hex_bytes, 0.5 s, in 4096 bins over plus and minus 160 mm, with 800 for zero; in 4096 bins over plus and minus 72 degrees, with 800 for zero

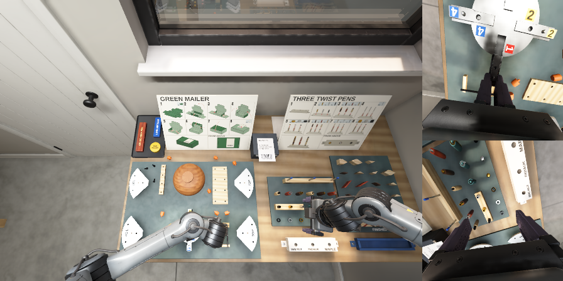R 359 784 4, 0 100 0, -17 0 -98, 94. L 10 893 -49, 0 100 0, -1 0 100, 12. Base. Head 0 69. Camera 1813, 0 93 36, 100 0 0

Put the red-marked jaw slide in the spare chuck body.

80080080080080080000082480081A800800800FFF800800800800800
